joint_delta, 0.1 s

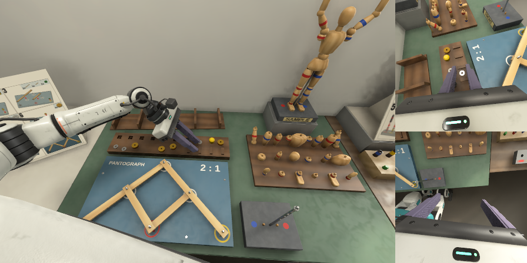R joints 101 85 -70 132 -67 112 -128, 280 -342 300, 0 0 -100, 0 -100 0, 128. L joints 48 48 -61 90 -84 61 -58, 492 133 56, 7 -64 -76, -99 -10 0, 30. Torso joints 339. Base. Head 16 50. Camera 144 22 564, 62 18 -76, 28 -96 0

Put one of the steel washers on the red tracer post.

L496498498496496494496500 B500500500
